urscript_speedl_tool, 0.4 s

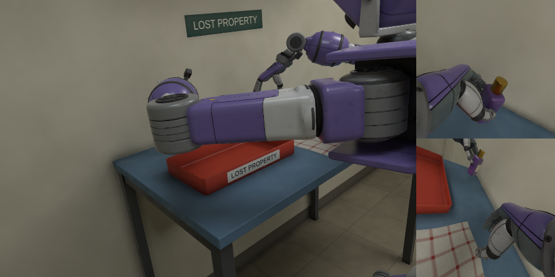R 207 259 1117, 0 100 0, -99 0 14, 46, tips 15 16 124, 21 77 125, 4 77 125, -12 78 122. L -137 242 981, 27 58 77, 94 0 -33, 43, tips 14 -16 124, 21 -73 125, 4 -73 125, -13 -69 121. Base. Camera 381, -4 33 94, 99 12 0

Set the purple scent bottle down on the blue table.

speedl(in_tool([0.000, 0.000, 0.000, 0.00, 0.00, 0.00]), a=5) # right
rq_move(134) # right
set_thumb([0.000, 0.000, 0.000]) # right
set_index([0.000, 0.000, 0.000]) # right
set_middle([0.000, 0.000, 0.000]) # right
set_ring([0.000, 0.000, 0.000]) # right
speedl(in_tool([0.000, 0.000, 0.000, 0.00, 0.00, 0.00]), a=5) # left
rq_move(181) # left
set_thumb([0.000, 0.000, 0.000]) # left
set_index([0.000, 0.000, 0.000]) # left
set_middle([0.000, 0.000, 0.000]) # left
set_ring([0.000, 0.000, 0.000]) # left
set_base([-0.022, -0.040, -0.020])
